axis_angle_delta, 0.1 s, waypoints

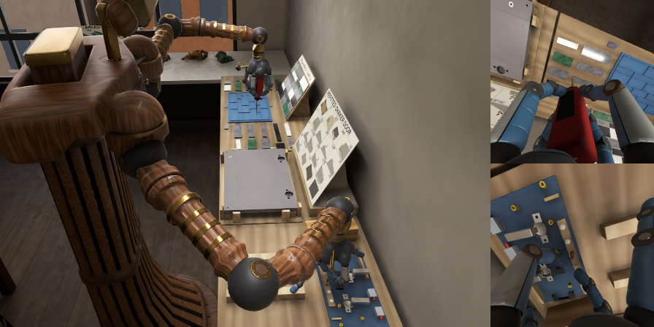R 620 -364 68, 0 -1 -100, -31 95 -1, 17, tips 0 -18 163, 145 0 159, 0 18 163, -144 0 159. L 618 644 283, -1 0 -100, -83 56 1, 39, tips 0 30 177, 30 0 178, 0 -28 177, -28 -1 177. Base. Camera 181 -1121 1097, 17 80 -57, 98 -21 -1

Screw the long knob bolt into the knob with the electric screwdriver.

right position: 0.0 0.1 -1.5; thumb: 0.0 0.0 0.0; index: 0.1 0.0 -0.1; middle: 0.0 0.0 0.0; ring: -0.2 0.0 -0.2
left position: 0.0 0.1 0.1; rotation: -0.07 -0.88 0.48 0.4; gripper: 2.4; thumb: -0.2 -2.6 -1.5; index: -4.1 0.3 -2.9; middle: 0.5 3.2 -1.9; ring: 3.6 -0.1 -2.2
base: 0.1 -0.1 0.0
